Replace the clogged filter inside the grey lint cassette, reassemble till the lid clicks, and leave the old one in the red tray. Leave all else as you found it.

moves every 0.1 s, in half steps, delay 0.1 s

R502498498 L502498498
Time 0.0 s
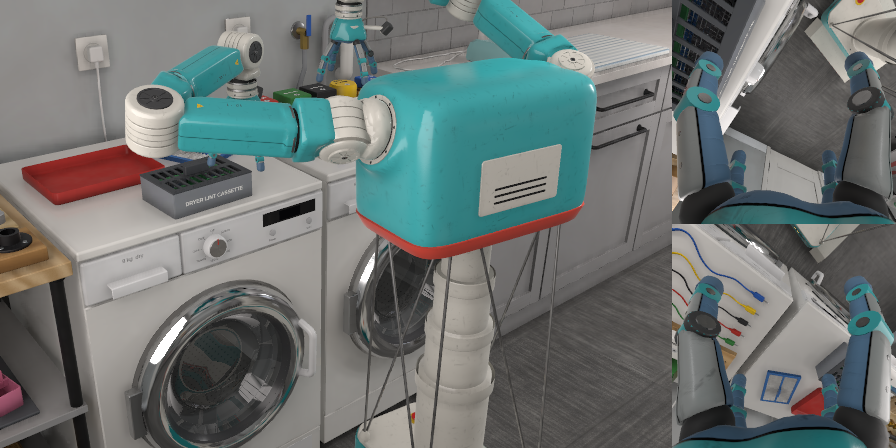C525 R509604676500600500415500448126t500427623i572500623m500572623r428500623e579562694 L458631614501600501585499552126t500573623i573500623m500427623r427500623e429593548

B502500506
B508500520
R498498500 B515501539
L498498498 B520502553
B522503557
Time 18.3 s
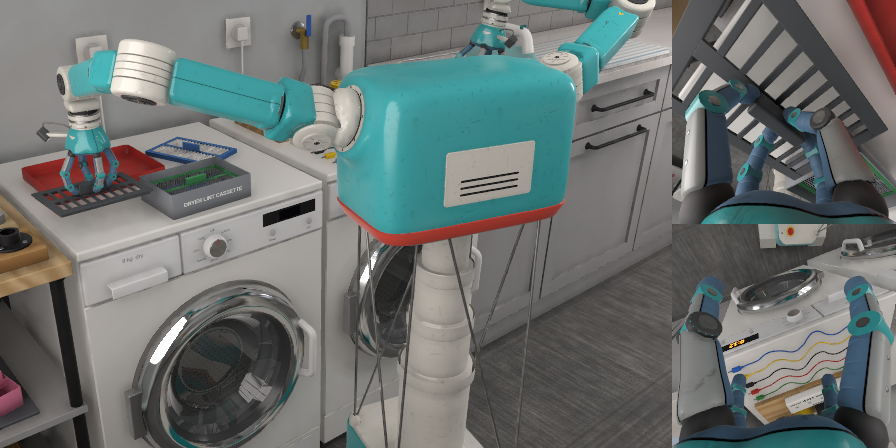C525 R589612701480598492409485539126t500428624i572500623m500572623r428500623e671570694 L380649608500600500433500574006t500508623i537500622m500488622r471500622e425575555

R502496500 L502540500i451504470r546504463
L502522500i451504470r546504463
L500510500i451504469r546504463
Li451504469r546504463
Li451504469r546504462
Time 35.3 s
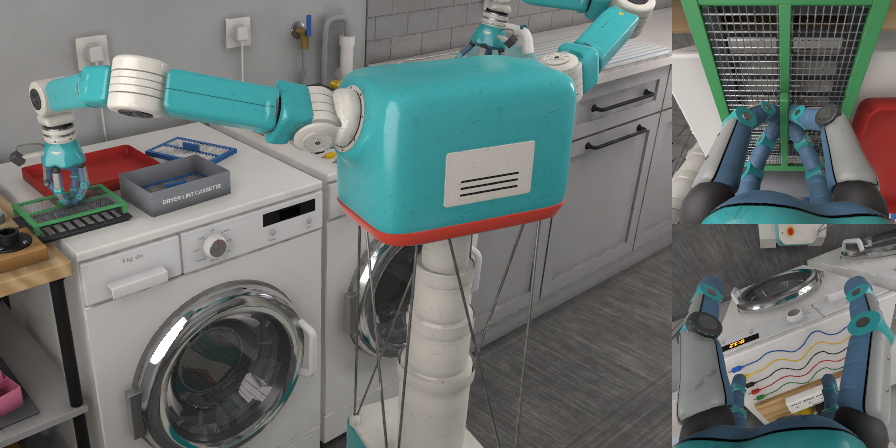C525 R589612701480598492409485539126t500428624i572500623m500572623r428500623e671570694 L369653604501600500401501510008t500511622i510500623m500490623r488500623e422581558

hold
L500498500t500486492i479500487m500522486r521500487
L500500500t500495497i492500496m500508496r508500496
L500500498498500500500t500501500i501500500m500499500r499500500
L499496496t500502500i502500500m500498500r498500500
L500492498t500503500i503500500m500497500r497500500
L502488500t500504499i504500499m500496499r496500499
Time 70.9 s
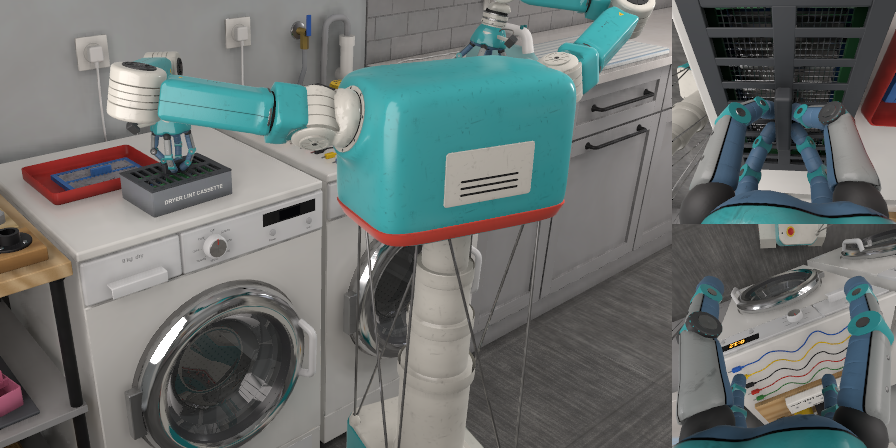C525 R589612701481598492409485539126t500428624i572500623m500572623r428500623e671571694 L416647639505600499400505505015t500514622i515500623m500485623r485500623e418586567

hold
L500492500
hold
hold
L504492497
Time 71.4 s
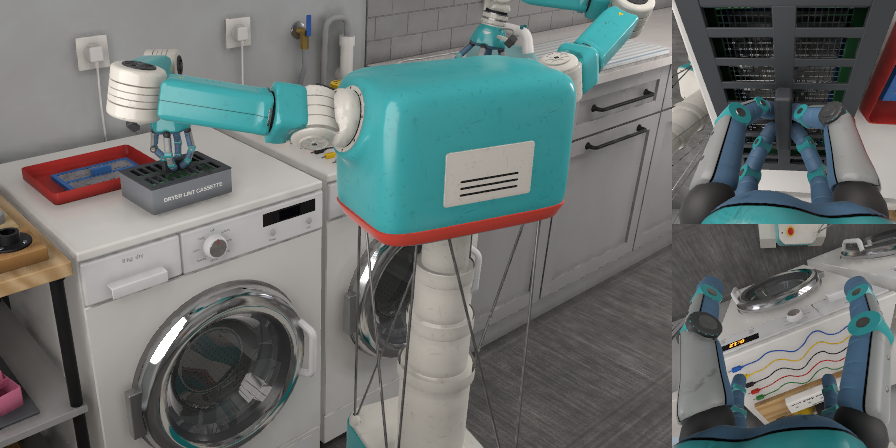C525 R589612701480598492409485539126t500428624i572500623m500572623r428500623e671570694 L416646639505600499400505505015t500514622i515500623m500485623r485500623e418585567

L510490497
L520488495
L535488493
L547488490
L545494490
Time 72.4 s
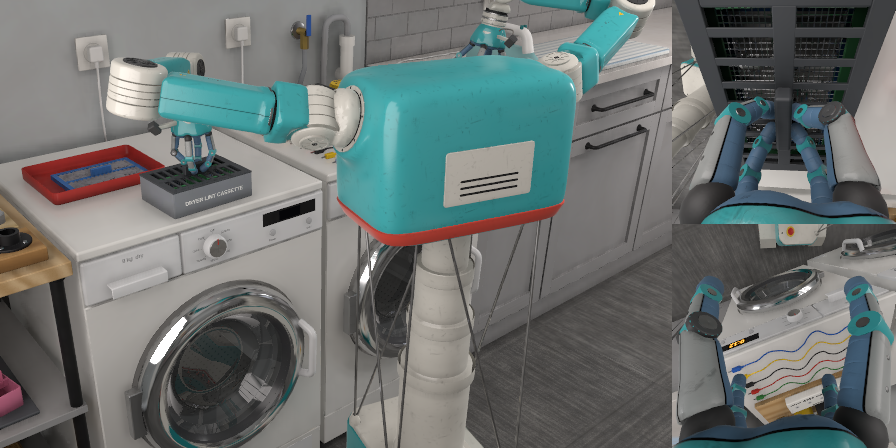C525 R589612701481598492409485539126t500428624i572500623m500572623r428500623e671570694 L428647636505600499400505505015t500514622i515500623m500485623r485500623e419584565

L502496500
hold
L502500500t500474481i464500470m500538468r536500470
Lt500490495i485500492m500516492r514500492
L502502500500498500500t500501500i501500500m500499500r499500500
L500500500t500502500i502500500m500498500r498500500
L498498498t500502500i503500500m500497500r497500500
L498496498t500503500i503500500m500496500r496500500
L500488498t500513500i513500500m500486499r487500500
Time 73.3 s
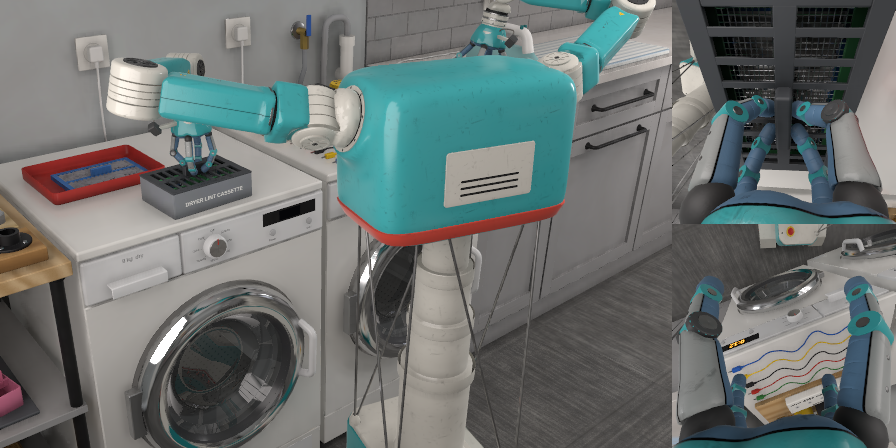C525 R589612701480598492409485539126t500428624i572500623m500572623r428500623e671570694 L428647636505600499400505504021t500517622i518500623m500482624r482500623e419584565

L502466500502500500500t500523499i522500499m500478498r481500500
L506442497t500517500i517500500m500483499r485500500
L515420494t500507500i509500500m500491500
L531412492i502500500m500498501
L549418487498500500500
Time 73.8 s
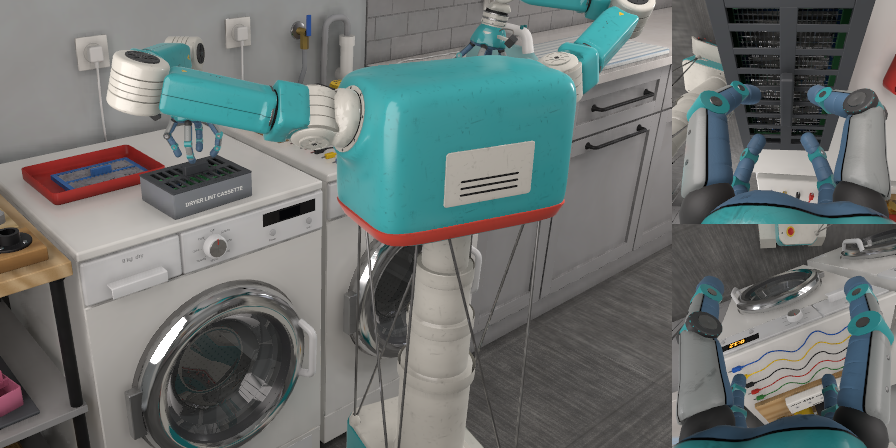C525 R589612701480598492409485539126t500428624i572500623m500572623r428500623e671570694 L429636636505600500400505504061t500537622i537500623m500463622r465500623e420580563

L560430484498502500500m500501500
L552450485
L537468489
L520486495
L508494499
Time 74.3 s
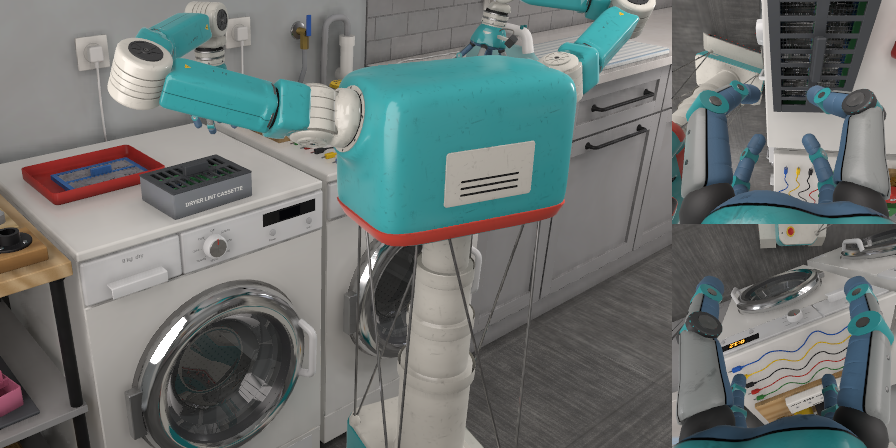C525 R589612701480598492409485539126t500428624i572500623m500572623r428500623e671570694 L442620633504600500400504505060t500537623i537500623m500463623r464500623e421577563

hold
L500498498
hold
hold
hold
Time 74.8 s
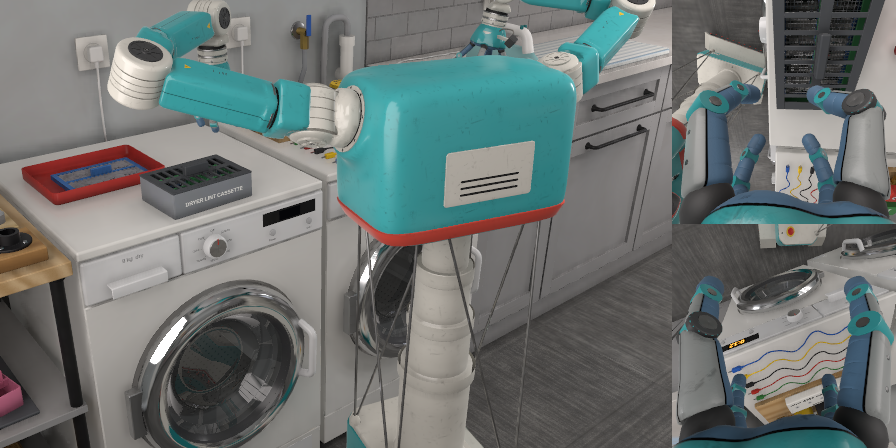C525 R589612701480598492409485539126t500428624i572500623m500572623r428500623e671570694 L443620632505600499400505505060t500537623i537500623m500463623r464500623e421577563

hold
hold
hold
hold
hold
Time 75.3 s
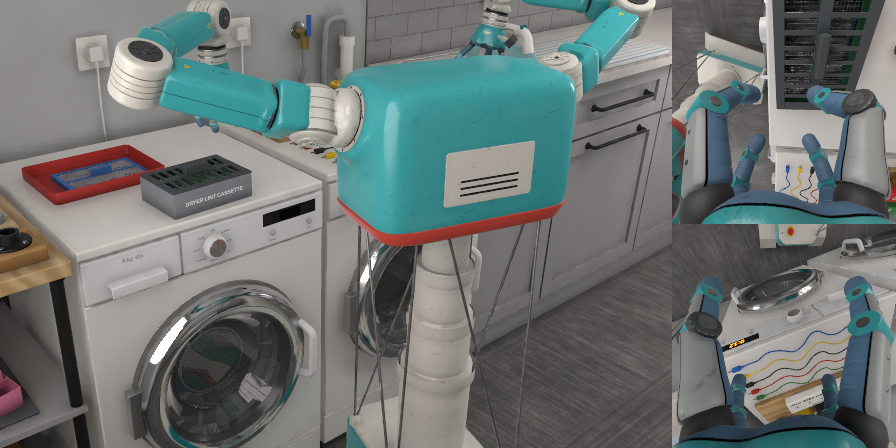C525 R589612701480598492409485539126t500428624i572500623m500572623r428500623e671570694 L443620632505600499400505505060t500537623i537500623m500463623r464500623e421577563

hold
hold
hold
hold
hold
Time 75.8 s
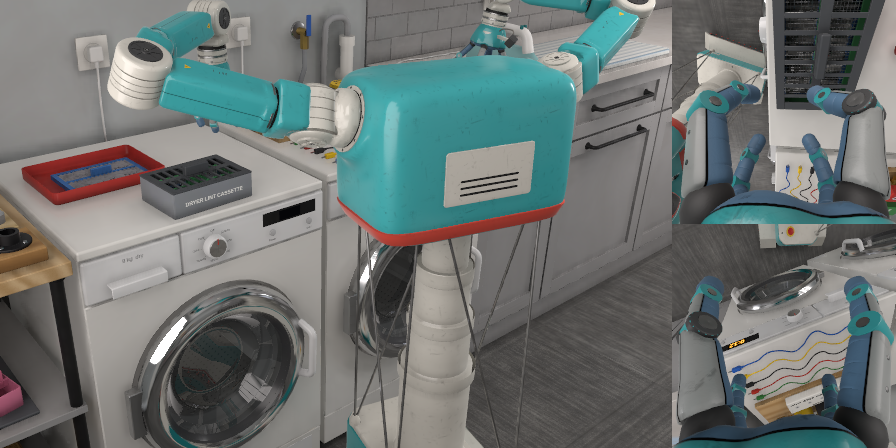C525 R589612701480598492409485539126t500428624i572500623m500572623r428500623e671570694 L443620632505600499400505505060t500537623i537500623m500463623r464500623e421577563

done
